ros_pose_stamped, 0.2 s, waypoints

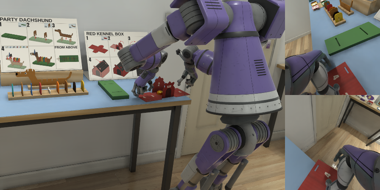R 464 -186 34, 16 34 -93, 8 -94 -34, 39, tips 15 9 116, 15 84 116, 6 43 74, -10 40 66. L 458 85 27, 17 -34 -93, -4 -94 34, 40, tips 15 -9 115, 15 -84 116, 6 -44 74, -10 -41 66. Base. Camera -802 951 578, 78 -53 -34, -53 -84 9
right_pose: {position: {x: 0.4643, y: -0.1863, z: 0.0340}, orientation: {x: -0.981, y: -0.026, z: -0.086, w: 0.173}}
right_gripper: {position: 0.0394}
right_thumb: {thumb_x: 0.0148, thumb_y: 0.0092, thumb_z: 0.1156}
right_index: {index_x: 0.0147, index_y: 0.0840, index_z: 0.1165}
right_middle: {middle_x: 0.0060, middle_y: 0.0433, middle_z: 0.0744}
right_ring: {ring_x: -0.0098, ring_y: 0.0401, ring_z: 0.0662}
left_pose: {position: {x: 0.4581, y: 0.0852, z: 0.0270}, orientation: {x: 0.981, y: -0.007, z: 0.088, w: 0.172}}
left_gripper: {position: 0.0397}
left_thumb: {thumb_x: 0.0154, thumb_y: -0.0094, thumb_z: 0.1153}
left_index: {index_x: 0.0148, index_y: -0.0842, index_z: 0.1163}
left_middle: {middle_x: 0.0065, middle_y: -0.0439, middle_z: 0.0744}
left_ring: {ring_x: -0.0103, ring_y: -0.0405, ring_z: 0.0659}
base: {forward: 0.0000, left: 0.0000, turn_left: 0.000}

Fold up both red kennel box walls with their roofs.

right_pose: {position: {x: 0.4632, y: -0.1768, z: 0.0241}, orientation: {x: -0.981, y: -0.026, z: -0.085, w: 0.174}}
right_gripper: {position: 0.0398}
right_thumb: {thumb_x: 0.0148, thumb_y: 0.0088, thumb_z: 0.1157}
right_middle: {middle_x: 0.0060, middle_y: 0.0433, middle_z: 0.0747}
right_ring: {ring_x: -0.0096, ring_y: 0.0401, ring_z: 0.0664}
left_pose: {position: {x: 0.4579, y: 0.0868, z: 0.0259}, orientation: {x: 0.981, y: -0.004, z: 0.088, w: 0.173}}
left_gripper: {position: 0.0399}
left_thumb: {thumb_x: 0.0153, thumb_y: -0.0088, thumb_z: 0.1156}
left_index: {index_x: 0.0149, index_y: -0.0843, index_z: 0.1163}
left_middle: {middle_x: 0.0065, middle_y: -0.0439, middle_z: 0.0745}
left_ring: {ring_x: -0.0103, ring_y: -0.0402, ring_z: 0.0653}
base: {forward: 0.0000, left: 0.0001, turn_left: 0.000}
